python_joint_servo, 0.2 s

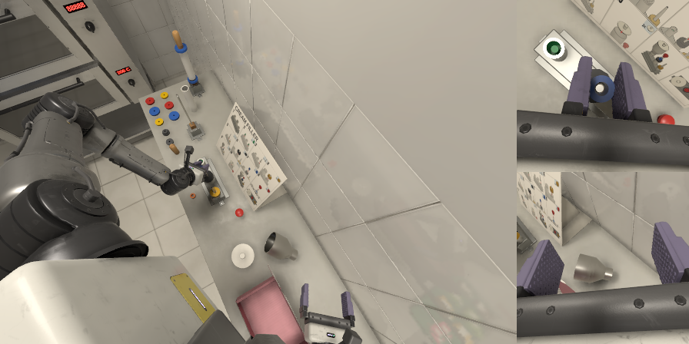R joints -46 -6 6 140 59 -49 115, 250 -155 394, 77 54 -35, 57 -82 0, 94. L joints 12 71 -85 109 -32 -57 -52, 271 441 209, 67 23 -71, 32 -95 0, 24. Torso joints 677. Base. Head 45 69. Camera 200 39 1010, 26 26 -93, 71 -71 0
right.servo_j([-0.800, -0.106, 0.109, 2.446, 1.029, -0.857, 2.002])
right.gripper.move(0.094)
left.servo_j([0.209, 1.233, -1.492, 1.896, -0.566, -0.988, -0.910])
left.gripper.move(0.024)
torso.move(0.677)
base.move(0.000, 0.000, 0.000)
head.move(0.784, 1.200)

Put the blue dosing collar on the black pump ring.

left.servo_j([0.206, 1.221, -1.492, 1.879, -0.572, -0.983, -0.904])
left.gripper.move(0.000)
head.move(0.782, 1.200)
